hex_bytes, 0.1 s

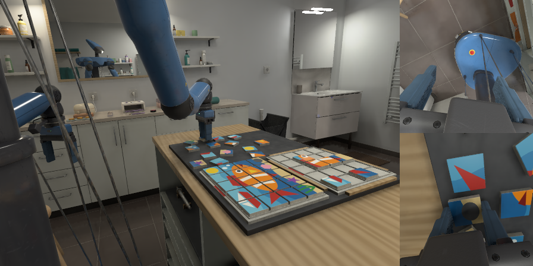R 11 272 993, 0 100 0, 43 0 -90, 47. L -506 261 753, 0 100 0, 97 0 -25, 94. Base. Camera 1172, -1 25 97, 100 6 0

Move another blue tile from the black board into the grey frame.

8388437BF8048047AA9E3800800800800800800000800800800
